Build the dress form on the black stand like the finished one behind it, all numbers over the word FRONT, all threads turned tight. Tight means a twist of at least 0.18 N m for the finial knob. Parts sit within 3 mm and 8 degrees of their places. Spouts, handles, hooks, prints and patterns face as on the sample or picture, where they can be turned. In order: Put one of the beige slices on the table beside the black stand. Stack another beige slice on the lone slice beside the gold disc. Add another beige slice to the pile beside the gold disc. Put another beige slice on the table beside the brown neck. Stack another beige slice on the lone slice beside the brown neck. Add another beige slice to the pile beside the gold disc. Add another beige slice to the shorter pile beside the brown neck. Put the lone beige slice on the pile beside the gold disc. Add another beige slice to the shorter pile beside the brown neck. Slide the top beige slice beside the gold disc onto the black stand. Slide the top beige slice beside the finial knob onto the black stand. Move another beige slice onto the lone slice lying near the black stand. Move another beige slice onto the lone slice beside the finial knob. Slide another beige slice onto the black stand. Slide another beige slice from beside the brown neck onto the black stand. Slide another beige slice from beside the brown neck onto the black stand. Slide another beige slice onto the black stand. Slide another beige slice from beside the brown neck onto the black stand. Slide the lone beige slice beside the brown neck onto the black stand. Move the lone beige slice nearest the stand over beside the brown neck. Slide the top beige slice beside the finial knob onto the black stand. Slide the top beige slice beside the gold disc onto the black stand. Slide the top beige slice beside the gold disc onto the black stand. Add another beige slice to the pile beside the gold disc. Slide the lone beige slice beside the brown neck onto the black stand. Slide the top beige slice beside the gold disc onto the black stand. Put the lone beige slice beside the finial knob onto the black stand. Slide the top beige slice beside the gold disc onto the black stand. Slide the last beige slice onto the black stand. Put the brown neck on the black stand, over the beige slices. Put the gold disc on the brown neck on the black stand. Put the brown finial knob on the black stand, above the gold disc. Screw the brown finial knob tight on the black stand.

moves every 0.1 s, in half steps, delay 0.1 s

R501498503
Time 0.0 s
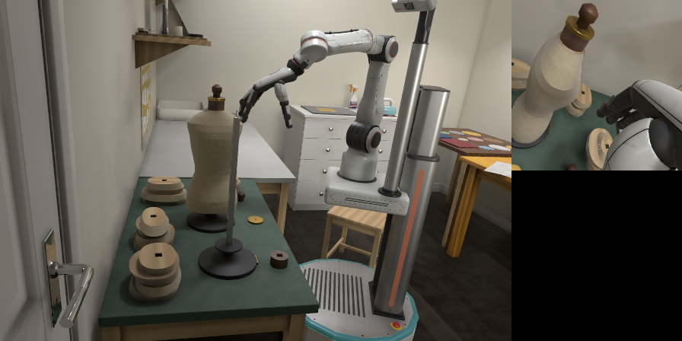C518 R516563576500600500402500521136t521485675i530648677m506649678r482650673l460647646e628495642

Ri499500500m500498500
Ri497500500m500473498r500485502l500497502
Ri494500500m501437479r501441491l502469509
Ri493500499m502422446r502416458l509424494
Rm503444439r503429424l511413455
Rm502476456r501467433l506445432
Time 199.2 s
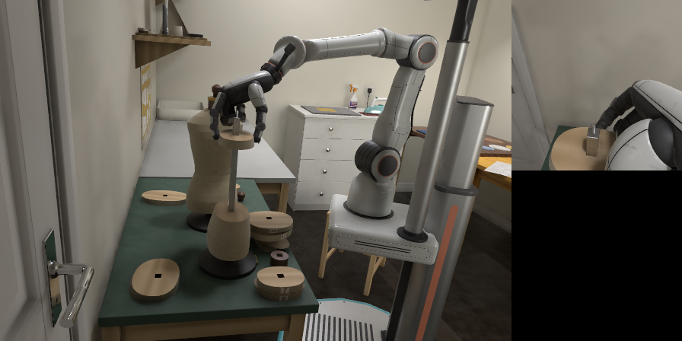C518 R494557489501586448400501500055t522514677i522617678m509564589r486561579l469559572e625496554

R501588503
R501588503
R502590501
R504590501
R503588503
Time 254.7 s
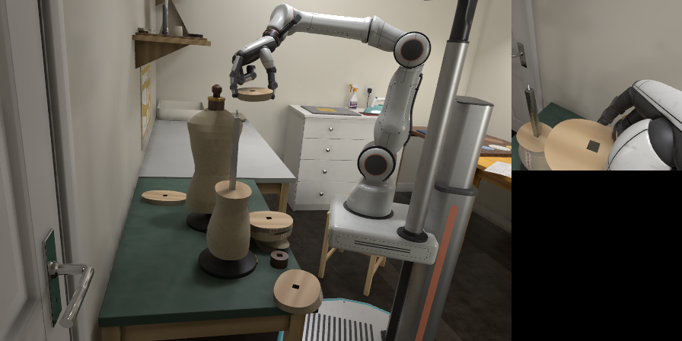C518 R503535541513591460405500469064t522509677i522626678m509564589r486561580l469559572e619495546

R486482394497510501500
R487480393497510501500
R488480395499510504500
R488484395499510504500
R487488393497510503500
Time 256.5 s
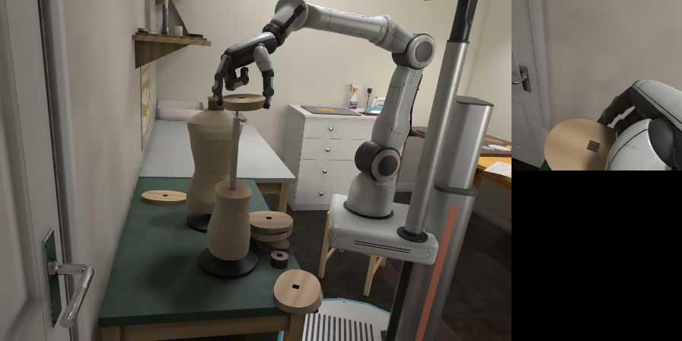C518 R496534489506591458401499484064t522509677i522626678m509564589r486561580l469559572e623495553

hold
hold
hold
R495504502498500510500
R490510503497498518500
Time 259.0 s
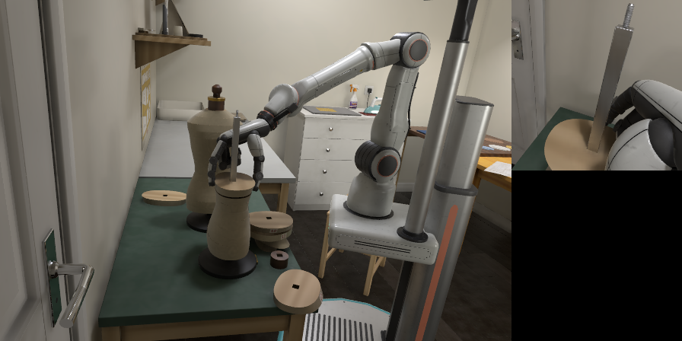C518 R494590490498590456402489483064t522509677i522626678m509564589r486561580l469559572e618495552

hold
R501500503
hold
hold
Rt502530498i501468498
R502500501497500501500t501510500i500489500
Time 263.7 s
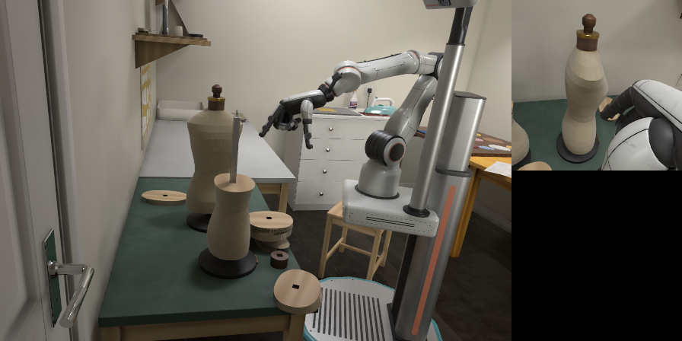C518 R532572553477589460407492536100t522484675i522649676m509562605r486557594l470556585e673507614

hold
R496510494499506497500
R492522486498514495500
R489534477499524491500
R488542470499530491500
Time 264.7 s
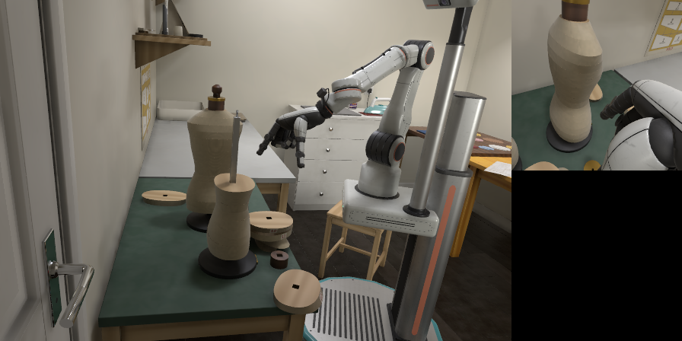C518 R528587543472590468425500566100t522484675i522649676m509562605r486557594l470556585e647497610

R493552461501532498500
R493554461501532498500
R493554461500532500500
R496556460500534500500
R496556460500534500500
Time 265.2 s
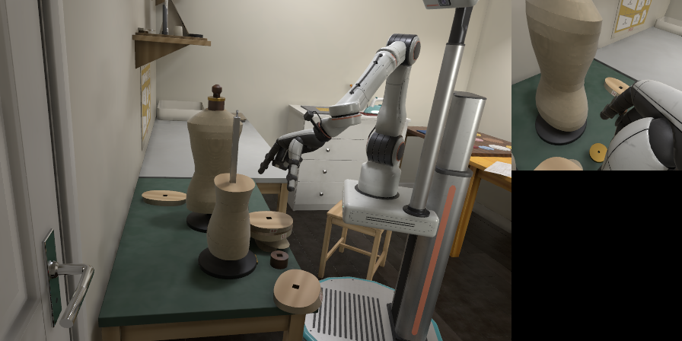C518 R526601533464591479450500587100t522484675i522649676m509562605r486557594l470556585e627495590

R496558460500532500500
R497556463500530500500
R498556471500524500500
R497552480500518500500
R499542491
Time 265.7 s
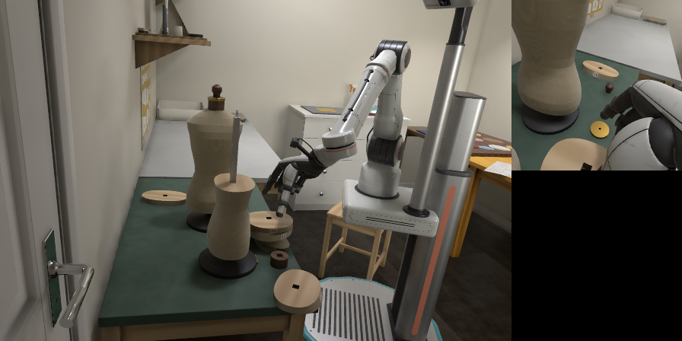C518 R524617523459591492478498597100t522484675i522649676m509562605r486557594l470556585e611502566

R501528498500502500500
R502512501
hold
hold
hold
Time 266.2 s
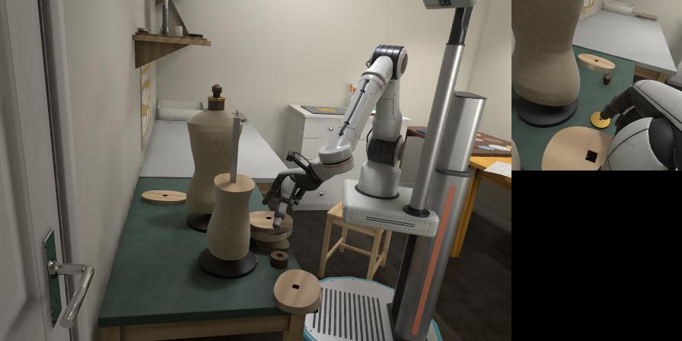C518 R524624522458591494482498598100t522484675i522649676m509562605r486557594l470556585e608505561

hold
hold
hold
R500496500
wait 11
R502512501t500508502i500489502
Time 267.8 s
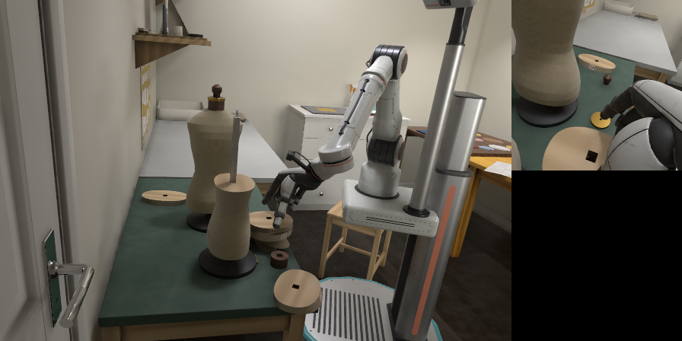C518 R524623521458591494482498598100t522484675i522649676m509562605r486557594l470556585e608505561

R503524499t500514502i500484502
R503528499t500514501i500484501
R501522498i500488500
R500516500t499498501i499500500
R501514503t499501501i500493502m500500499r500501498l501500499
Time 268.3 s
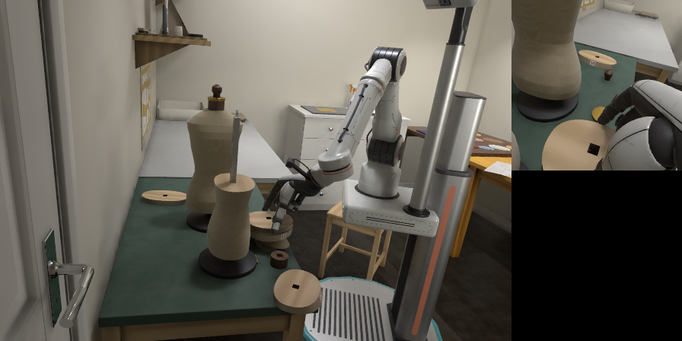C518 R524629521458591494482498598083t522494678i522635677m509562605r486557594l470556585e606507558

R501510503t498503501i500488502m500500497r500501497l501500497
Rt499508501m500500496r500501496
Rt500511502m500500496r500500497l500500497
Rt500513502i500490501r500500497l500501498
Rt500513502i500489501m500500498l500501498
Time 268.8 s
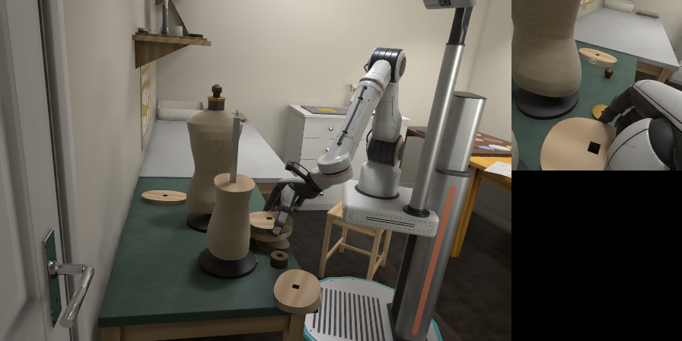C518 R524630521458591494482498598084t521492677i522632678m509562601r486558590l470556581e606507558

Rt500513502i500487501m500500498
Rt500514502i500486501r499501499l500500499
Rt501515503i501485501r499501499
Rt501516503i501484501m500500499r500501498l501500499
hold
Rt500519503i500482501m500500498l501500499
R501496503
R501480503t501521503i501480501r499500499l500500499
R500458500498498499500
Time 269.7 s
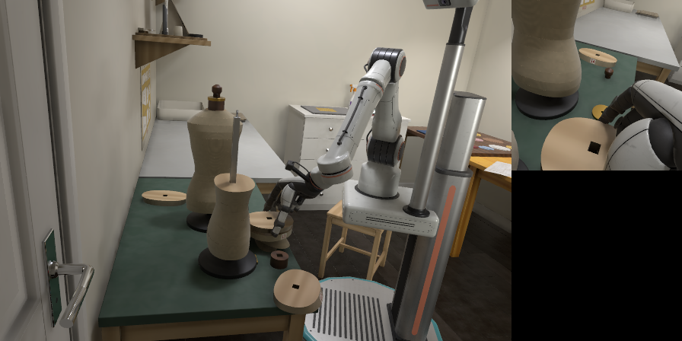C518 R524630521458591494482498598082t521493677i521631678m509562596r486558586l470557578e606507558

R501426496498488499500t501523503i502478501m500500499r500501498l500500499
R504404495499478497500t501524503i501477501
R505396491499470497500t501525503i501475501m500500499l501501499
R506402489499466497500
R505402487499464497500t501527503i501473500m500500499r499500499l500501499
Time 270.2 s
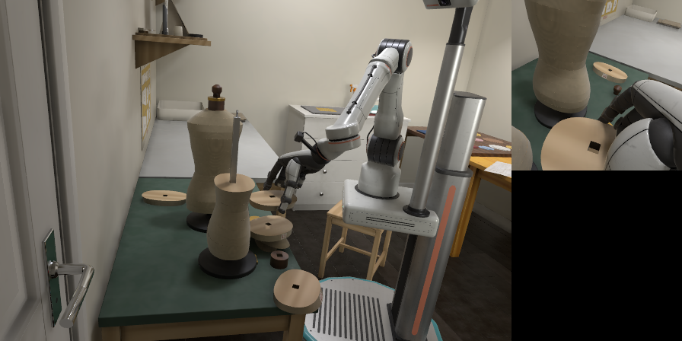C518 R525608519462591485464500593082t521494677i522631678m509562595r486559585l470557577e614500570

R504402489499466497500
R499402487499464497500t501529503i502471500m500500498l500500499
R496404483501464498500t501530503i502470500r500501499
R490406481500464500500
R486408480498464499500t501532503i501468500m500501499r500501499l501500499
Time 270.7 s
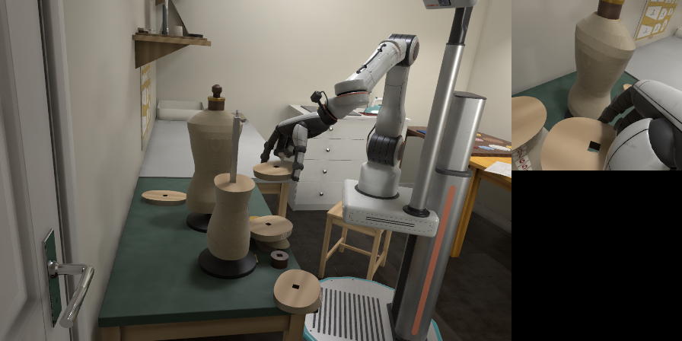C518 R525582513472592474435502576082t521494677i522631678m509562593r486560583l469558576e626495587

R483408477498464499500t501533502i501467499r500500499
R481406476497464501500t501534502i501466499m500501499
R481408476497464503500t501535502i502464499m500500499r500500499l500501499
R481408478497464503500
R481408476497464503500t501537502i503462498m500500499r500501499
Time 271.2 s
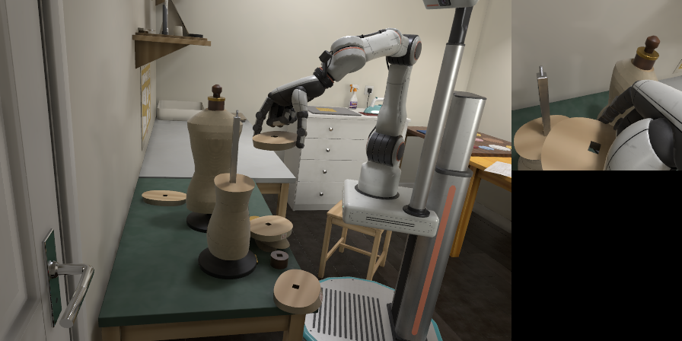C518 R521558506483592465413503550082t521494677i521631678m509563592r486560582l469558575e630494594

R481410476497464503500
R477414476499464504500t501539502i502460498m500500499r500501499l501500499
R473422475498464506500t501540502i502459498m500500499r500500499
R463432473496464505500t501542502r499500498
R452444474497464503500t501543502i503457498m500501499l500500499
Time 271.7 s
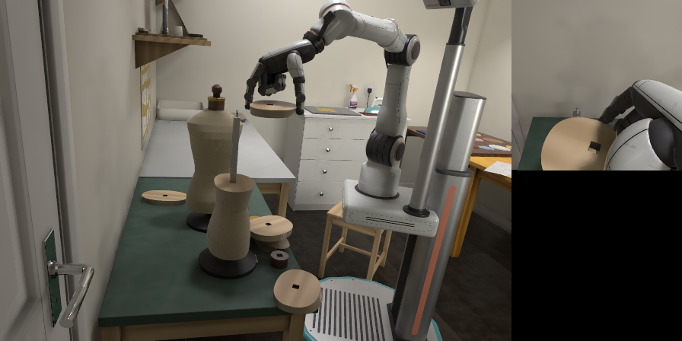C518 R515536498493592460402501518081t521494677i521631678m509563591r486561581l469559574e628495593

R434462471497464503500
R425480472497466503500
R433504479497472503500
R448520485495480502500
R473528492
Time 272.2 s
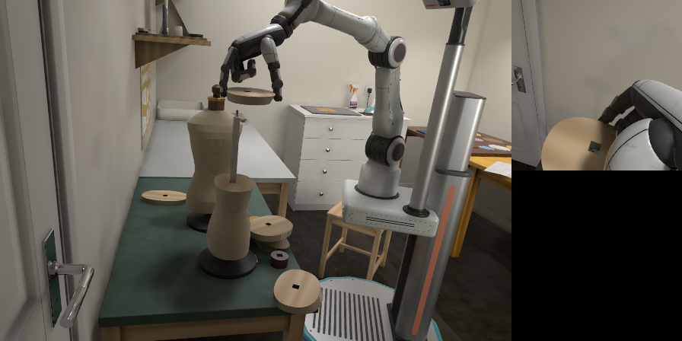C518 R498530491505591460401499487082t521495677i521631678m509564590r485560580l469559573e613497583

R492524499497498501500
R504512501
hold
R504500501
hold
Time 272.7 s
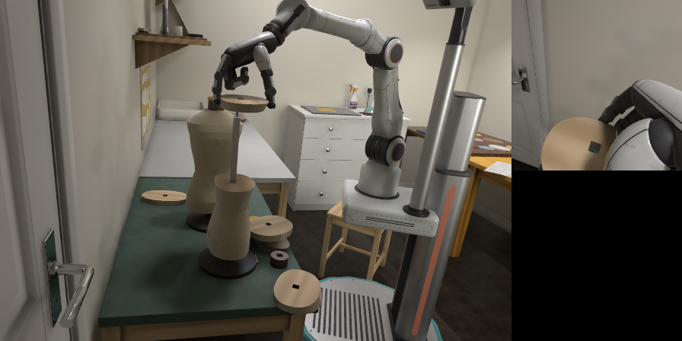C518 R496534490505591458401499484082t521495677i521631678m509564590r485560580l469559573e610498582

Ri503456497m500500499r500501499
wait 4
R497500501
R492504499
R494512500
R498516499
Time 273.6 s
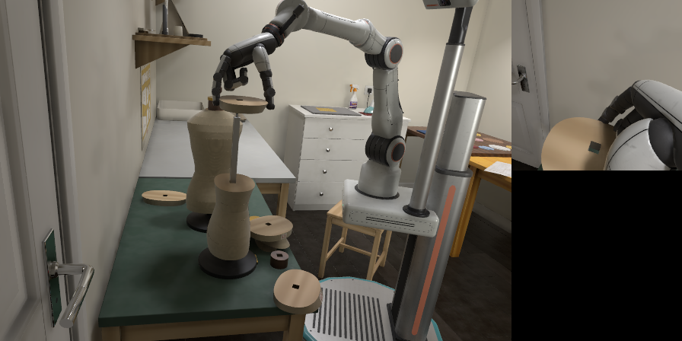C518 R495535490505591459401499484082t521495677i521631678m509564589r485561579l469559573e609498581

R502518501
R504518501
R503516503
R503516503
R501526503
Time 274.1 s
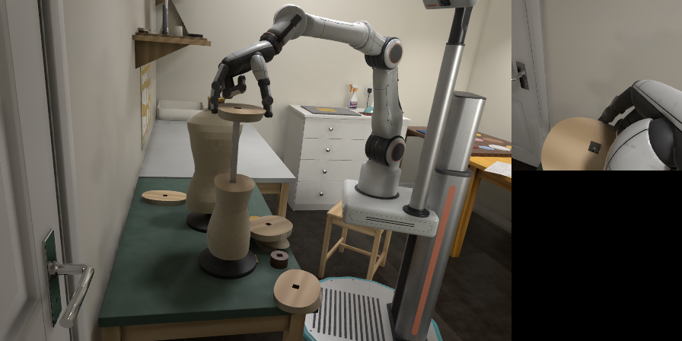C518 R495540489506591458401499484082t521495677i521631678m509564589r485561579l469559573e610498582

R501540503
R502560501
R502574501
R501584503
R503586503
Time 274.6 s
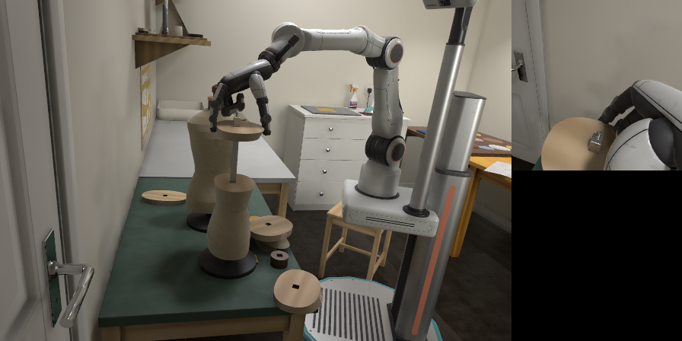C518 R495551489506591458401499484082t521495677i521631678m509564589r485561579l469559573e610498582

R503586503
R501582503
R501574503
R501562503
R503544503
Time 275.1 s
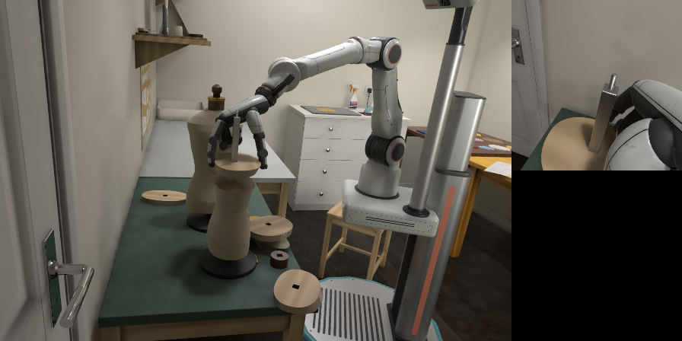C518 R495577489506591458401499484082t521495677i521631678m509564589r485561579l469559573e608499581

R501524503
R501510503
R502506501
hold
hold
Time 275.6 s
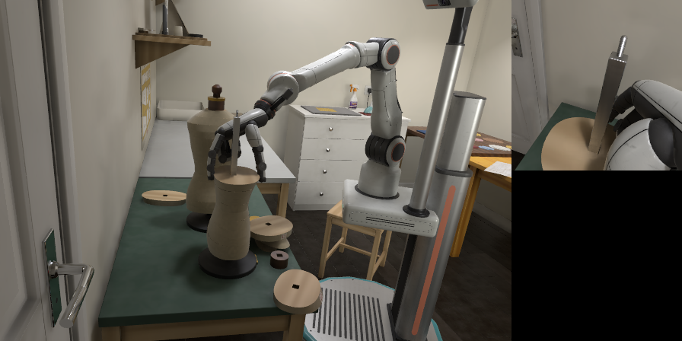C518 R495584489505591458401499484082t521495677i521631678m509564589r485561579l469559573e607499580

R501498503498500499500t501531503i502466500
Rt500510502i500489501
R503498503496500500500t500499500i500501500
Ri500502500
Rt500499500i500502500
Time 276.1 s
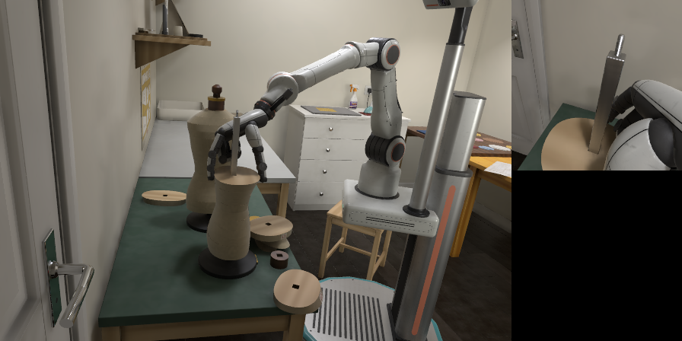C518 R495584489506590457401499484084t521492677i521632678m509564589r485561579l469559573e607499580

R501494503496500499500t500499500i500501500
R499476508t500495499i500506500m500499502r500499502l500499502
R500458517500504500500t501493498i501512499m500499508l501498505
R501460532502514501500i501514498m500499508r500497508l501499504
R501478548503526499500t501497499i501507498m500500509r500498506l501498508
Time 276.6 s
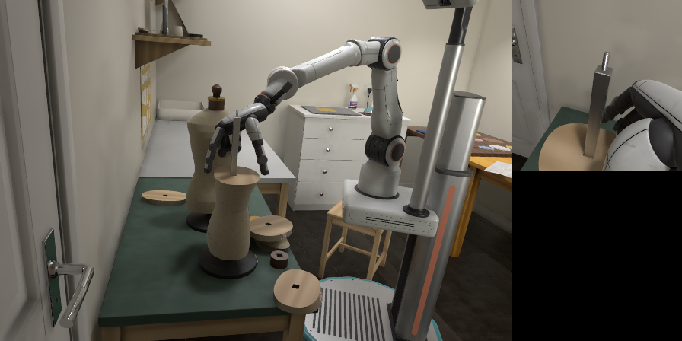C518 R495579492505589455401499487096t521486676i521644677m509563594r486560582l469557576e608499582

R504502557503534497500t500499500m500500508r500499504
R512524558505538498500m500499507r500500503l501499505
R528544551506538496500r500500503
R541554543506538496500m500499502l501500502
R548560537503536497500r500500503
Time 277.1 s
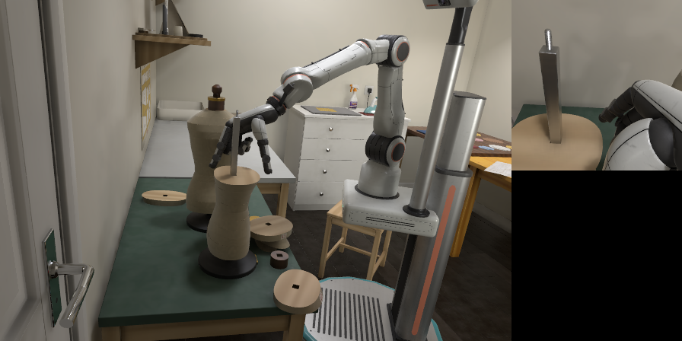C518 R498584506494590458402502519097t521484675i522642678m509562604r486558589l469556583e617496586

R552564532503536497500r500500503
R555570529503536497500r500500503
R556574527504538500500r500499502
R558580528504538500500
R559582526502538501500
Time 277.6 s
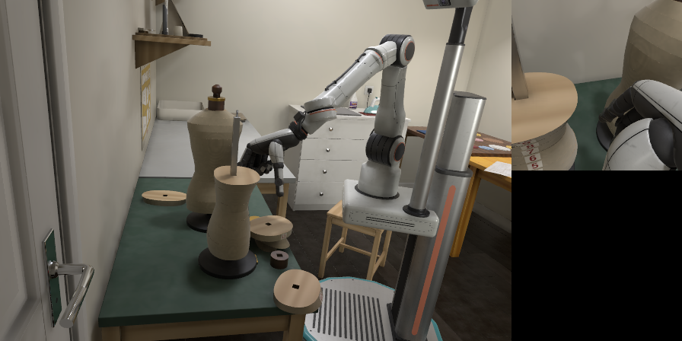C518 R511602514480591464414502551097t521484675i522642678m509562605r486557593l470556584e621496586

R560586527501538503500
R560586527503536503500
R547576522503528503500
R529562515502518501500
R515548510
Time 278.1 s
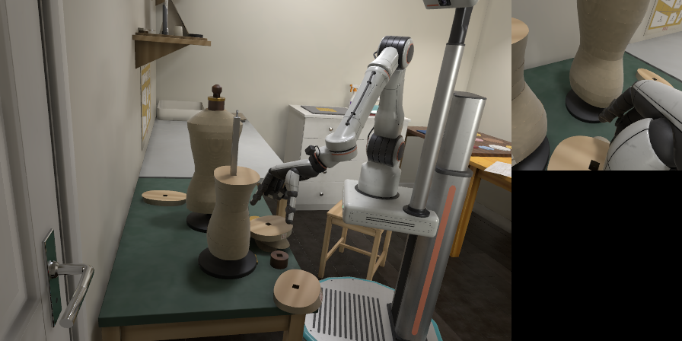C518 R524623521467590473434498575097t521484675i522642678m509562605r486557593l470556584e618497578

R507532505500502500500
R503516503
hold
R502498501501500498500
hold
